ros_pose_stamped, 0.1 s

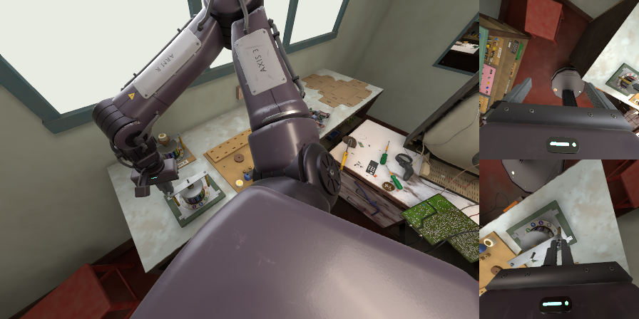R 414 -195 143, -1 0 -100, 74 67 0, 8. L 494 180 336, 0 0 -100, 0 -100 0, 110. Base. Head -63 50. Camera 90 -69 612, 28 -57 -77, -89 -45 0
right_pose: {position: {x: 0.4141, y: -0.1947, z: 0.1426}, orientation: {x: -0.404, y: -0.915, z: 0.001, w: 0.003}}
right_gripper: {position: 0.0079}
left_pose: {position: {x: 0.4942, y: 0.1800, z: 0.3356}, orientation: {x: -1.000, y: 0.000, z: 0.001, w: 0.000}}
left_gripper: {position: 0.1100}
base: {forward: 0.0000, left: 0.0000, turn_left: 0.000}
head: {pan: -1.106, tilt: 0.880}

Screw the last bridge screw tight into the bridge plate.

right_pose: {position: {x: 0.4133, y: -0.1936, z: 0.1399}, orientation: {x: -0.404, y: -0.915, z: -0.003, w: 0.000}}
right_gripper: {position: 0.0000}
left_pose: {position: {x: 0.4943, y: 0.1800, z: 0.3355}, orientation: {x: -1.000, y: 0.000, z: 0.001, w: 0.000}}
base: {forward: 0.0000, left: 0.0001, turn_left: 0.000}
head: {pan: -1.105, tilt: 0.879}
